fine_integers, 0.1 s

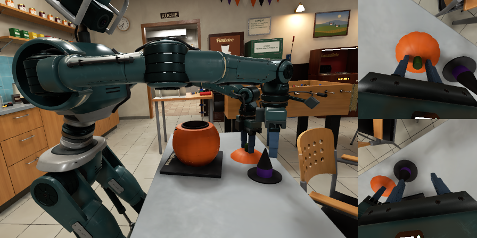R 610 -152 121, 0 2 -100, -25 -97 -1, 68. L 593 50 39, 0 1 -100, 27 -96 -1, 43. Base. Camera 410 -699 350, -10 97 -24, 99 9 -6
61016,-15150,12137,-31014,3928,36,6767,59284,5050,3906,-31007,-4215,-20,4284,0,0,0

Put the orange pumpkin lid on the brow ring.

61016,-15147,12135,-31007,3948,40,6767,59287,5027,3926,-31013,-4204,-14,1243,-12,2,0
